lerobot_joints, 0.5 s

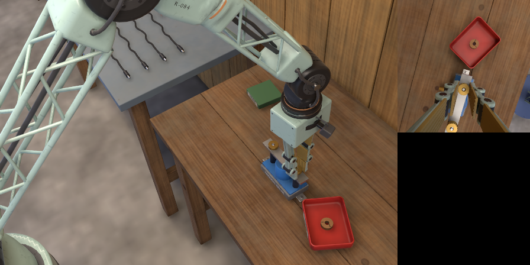R joints 8 40 103 0 37 -106, 791 -102 121, 0 0 -100, -99 -15 0, 24. Torso joints 161. Camera 313 -652 1140, 24 60 -76, 86 -50 -12
{"j1.pos": 7.6, "j2.pos": 39.8, "j3.pos": 103.5, "j4.pos": -0.1, "j5.pos": 36.7, "j6.pos": -106.2, "grip.pos": 14, "t1.pos": 161.0}

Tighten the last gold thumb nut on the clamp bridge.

{"j1.pos": 7.6, "j2.pos": 39.8, "j3.pos": 103.4, "j4.pos": 0.0, "j5.pos": 36.8, "j6.pos": -58.7, "grip.pos": 8, "t1.pos": 161.1}
